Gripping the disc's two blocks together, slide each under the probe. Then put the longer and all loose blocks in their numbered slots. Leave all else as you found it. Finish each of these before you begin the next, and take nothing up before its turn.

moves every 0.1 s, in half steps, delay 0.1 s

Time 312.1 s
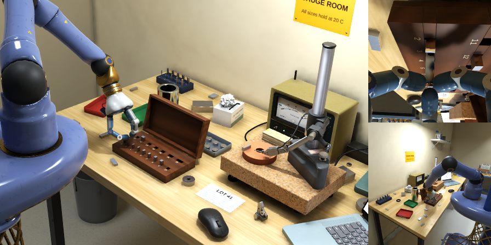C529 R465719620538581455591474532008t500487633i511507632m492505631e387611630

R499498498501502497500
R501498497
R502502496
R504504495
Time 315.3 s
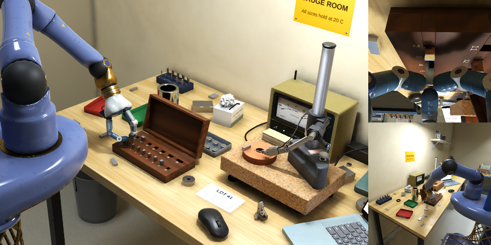C529 R465720620542577452590471532008t500487633i511507632m492505631e385615631

R497506502491500489500
R496506505491500489500i499498499
Rt500501500i500499500
Rt500499500i501500500
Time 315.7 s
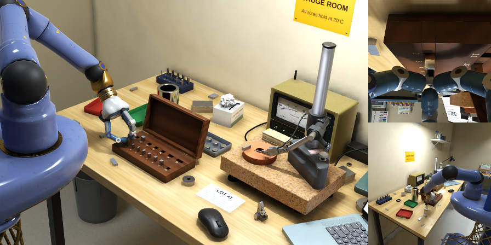C529 R464721621547571447588467534008t500487633i511507632m492505631e380622632

Rt500498500i501501500m499501500
Rt500497500i502501500m498501500
Rt500497500i502502500m495503501
Ri502501500
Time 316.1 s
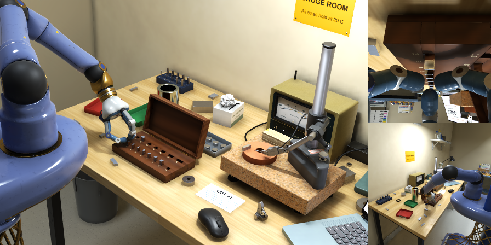C529 R464721621547571447588467534012t500485633i513507632m490506631e379623632

Rm496502501
Rm498501501
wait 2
R497482502499498503500
R493464507497494507500t500498500i503501500m497501500
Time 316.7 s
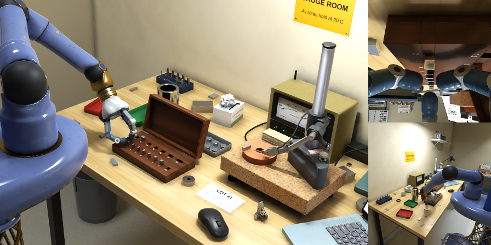C529 R464721621547571447588467534017t500483633i514508632m486508632e379623632

R492466510493480519500t500496500i504502500m496502500
R494478509489466534500
R494486506487454545500
R494490506487444549500
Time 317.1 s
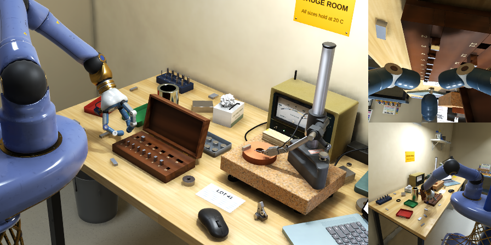C529 R463715623544575450586481548024t500480633i517510632m483510632e382612630

R494492506489440548500
R494492506490438547500
R496494505491436544500
R496494505493434543500
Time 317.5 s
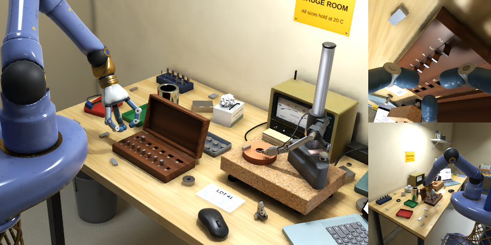C529 R461714624535585460558514581025t500479633i518510632m482510632e396597625

R494494506496432541500
R494494506498432540500
R496494505500432536500
R496496505502430535500
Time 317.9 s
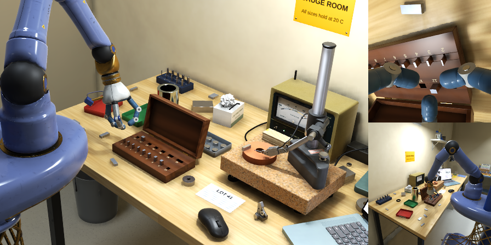C529 R460713626525593472504528596025t500479633i518510632m482510632e411586617

R494496506504428531500
R496496505505428530500
R496494505509428528500
R496496505511428524500
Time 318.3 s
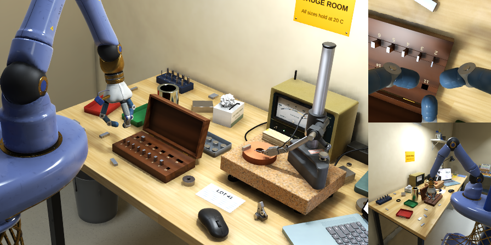C529 R458712628514598485448520583025t500479633i518510632m482510632e426580608

R495496503512434521500
R496496505511442517500e548494461
R498496504508456512500
R498498501506472508500
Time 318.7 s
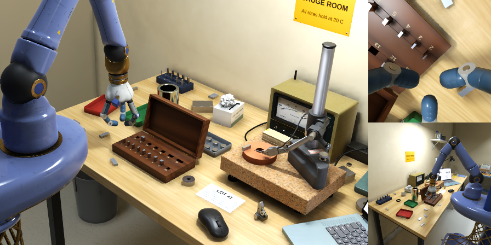C529 R457711629503600496412505548025t500479633i518510632m482510632e438577598

R498500501505484504500
hold
hold
hold
